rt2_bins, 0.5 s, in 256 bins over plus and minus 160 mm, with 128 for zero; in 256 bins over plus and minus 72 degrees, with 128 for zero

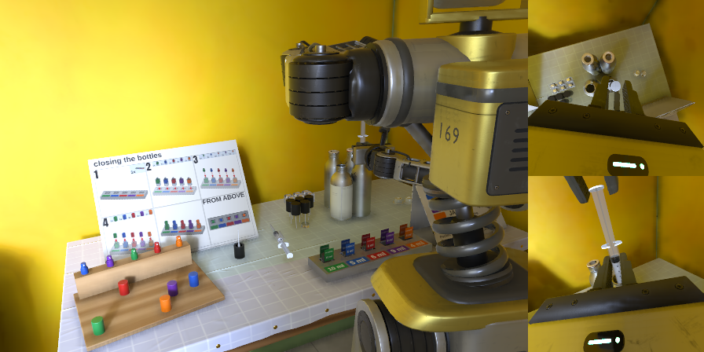R 629 -54 979, 100 -6 0, -6 -100 0, 15. L 633 -54 1080, 49 -12 -87, -23 -97 0, 26. Base. Camera -532 367 1293, 94 -9 -31, -11 -99 -4

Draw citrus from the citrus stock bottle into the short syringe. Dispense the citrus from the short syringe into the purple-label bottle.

0 120 128 190 128 128 131 255 119 129 190 128 129 127 196 128 128 128
